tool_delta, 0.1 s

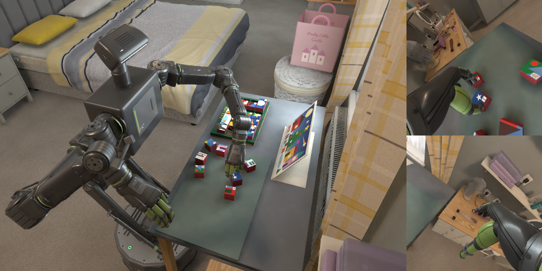R -174 732 488, 0 100 -1, 93 0 -36, 96, tips 15 -12 123, 21 106 124, 4 106 125, -13 107 122, -28 104 102. L 86 1051 902, -1 100 1, 28 -1 96, 55, tips 15 -12 124, 23 -82 125, 6 -83 125, -10 -40 66, -22 -39 59. Base. Camera 1909, -3 68 73, 100 4 0

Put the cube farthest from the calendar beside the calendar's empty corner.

R500500500500500500500t500500500 L492448506501499499499t500501500m500499500r500500500l500500500 B500500500
